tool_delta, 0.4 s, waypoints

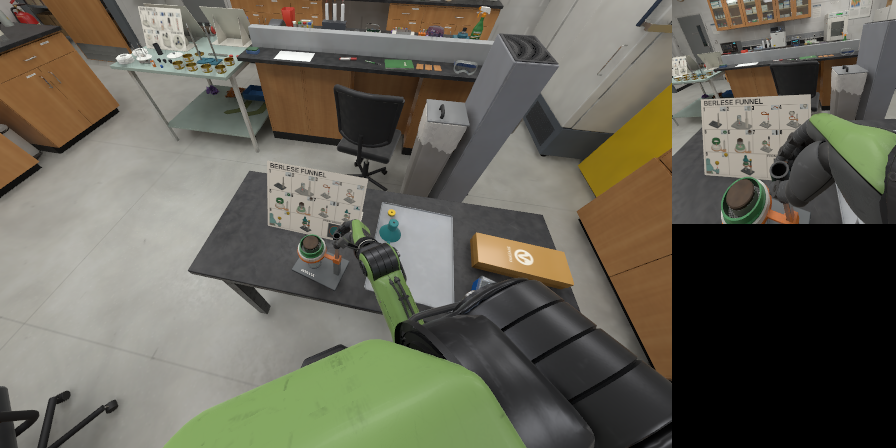R 7 587 352, -59 77 23, 38 1 93, 17, tips 16 29 124, 24 62 125, 5 61 125, -10 43 56. Base. Camera 877, 0 83 56, 100 0 0

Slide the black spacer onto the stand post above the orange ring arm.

R474501532500500500486t501520493i498488496m500491496r500500500 B500500500
